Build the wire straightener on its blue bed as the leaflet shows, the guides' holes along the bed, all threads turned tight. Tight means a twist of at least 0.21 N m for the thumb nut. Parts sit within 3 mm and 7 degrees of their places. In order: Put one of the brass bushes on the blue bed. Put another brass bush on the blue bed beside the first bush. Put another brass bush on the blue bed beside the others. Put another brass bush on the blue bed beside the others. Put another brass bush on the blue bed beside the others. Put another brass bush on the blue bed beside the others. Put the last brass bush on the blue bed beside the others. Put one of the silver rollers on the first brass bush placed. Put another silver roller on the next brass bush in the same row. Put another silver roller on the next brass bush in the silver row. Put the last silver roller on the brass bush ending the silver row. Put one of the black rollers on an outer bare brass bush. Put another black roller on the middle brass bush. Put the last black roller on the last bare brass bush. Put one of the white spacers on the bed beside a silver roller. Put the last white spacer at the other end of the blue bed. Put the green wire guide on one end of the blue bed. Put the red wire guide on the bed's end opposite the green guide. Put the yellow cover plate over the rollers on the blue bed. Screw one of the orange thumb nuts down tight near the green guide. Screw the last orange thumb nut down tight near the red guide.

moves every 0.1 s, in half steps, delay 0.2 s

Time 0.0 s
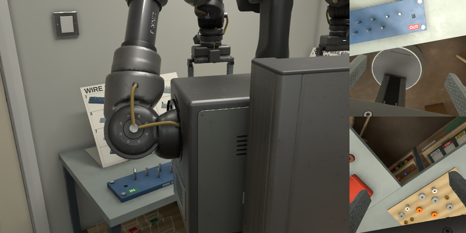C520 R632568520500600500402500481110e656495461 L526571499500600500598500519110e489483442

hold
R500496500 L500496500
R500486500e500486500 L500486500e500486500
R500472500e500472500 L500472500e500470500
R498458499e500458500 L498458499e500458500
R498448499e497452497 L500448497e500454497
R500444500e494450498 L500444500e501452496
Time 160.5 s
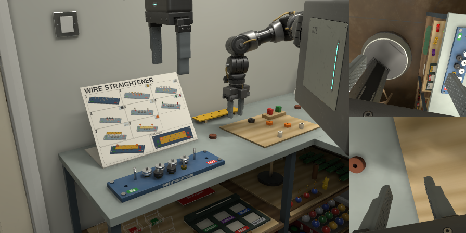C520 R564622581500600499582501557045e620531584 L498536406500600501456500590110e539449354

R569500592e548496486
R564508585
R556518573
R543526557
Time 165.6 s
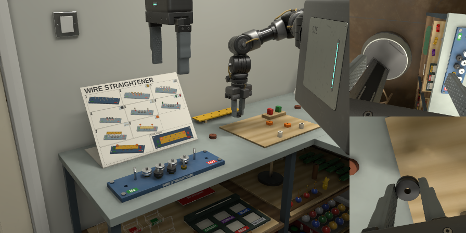C520 R560622574500600501582500557031e611529585 L498536406500600500456500590110e539449354

R434498405
R434500405
R434500405e375504484
R434498405e373498474
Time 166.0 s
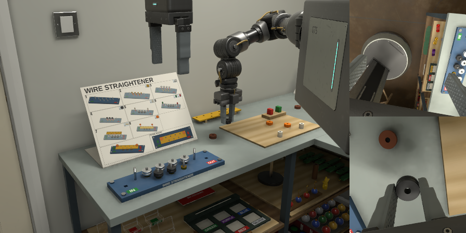C520 R546622555500600500582500557031e589531585 L498536406500600500456500590110e539449354

R432498406
R434500405
R435500403e376492445
R434498405e378484434
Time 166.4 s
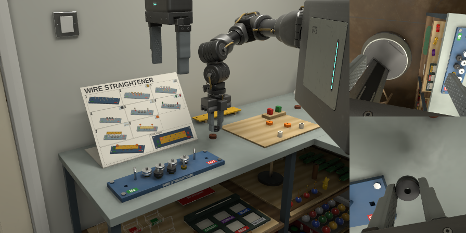C520 R532623535500600501582500557031e563532578 L498536406500600500456500590110e539449354

R434498405e384482426
R434498405e392482420
R435498406e404484419
R440502416e421494423
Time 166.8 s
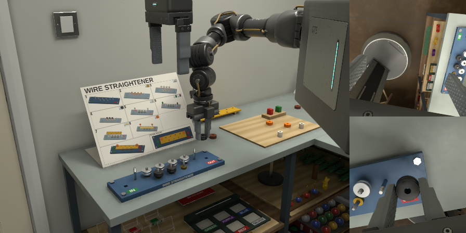C520 R519623516500600500582500557031e539529564 L498536406500600500456500590110e539449355

R450508426e436504430
R461510444
R473508461
R486504480
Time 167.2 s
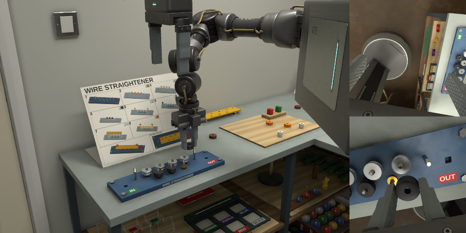C520 R507624499500600500582500557031e525528549 L498536405500600500456500590110e539449354

hold
R500500500
hold
hold
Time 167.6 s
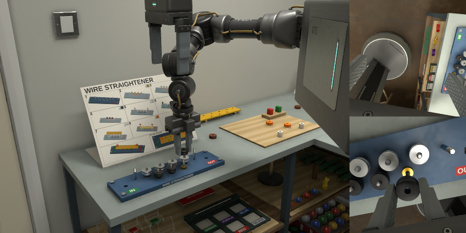C520 R504625496500600500582500557031e523529547 L498536406500600500456500590110e539449354

hold
R500512500
R501526498
R501532498
R501530498
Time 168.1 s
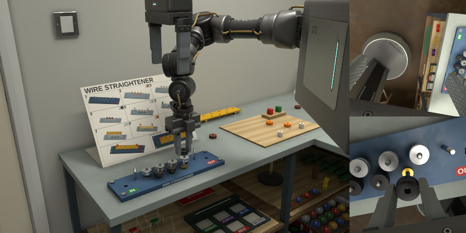C520 R504626496500600500582500557031e523531546 L498536406500600500456500590110e539449354

R500530500
R500532500
R500528500
R500522500
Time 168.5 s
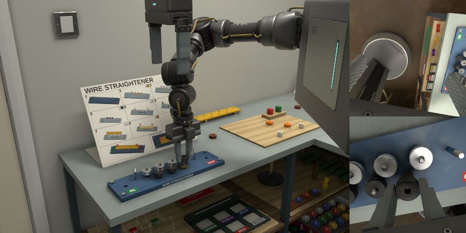C520 R504633496500600500582500557031e523536546 L498536406500600500456500590110e539449354

hold
R500502500
hold
hold
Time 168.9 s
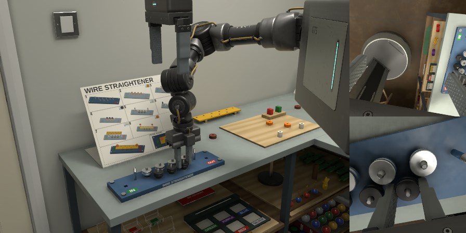C520 R504637495500600500582500557031e523538545 L498536406500600500456500590110e539449354

R502500501500500500510
R502500501500500500507
hold
hold
R500492500
